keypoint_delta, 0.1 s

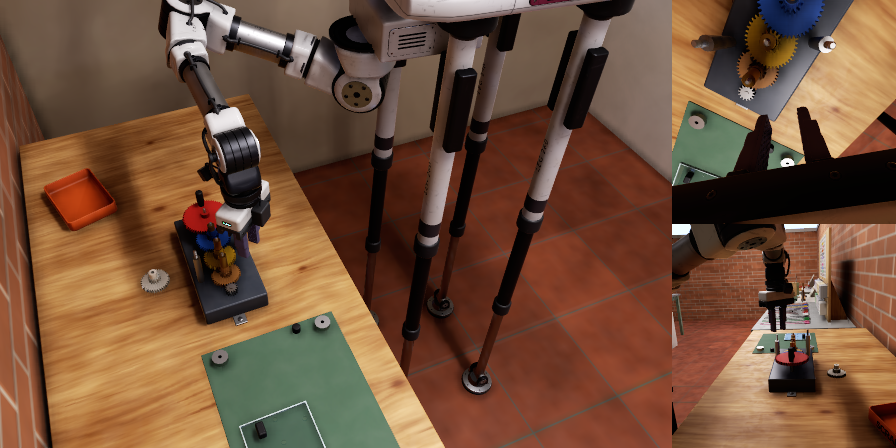R -156 868 769, 0 100 -1, 40 1 92, 29. Base. Camera 1850, 1 73 69, 100 -1 0

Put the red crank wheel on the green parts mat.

R467482537499500502501500501
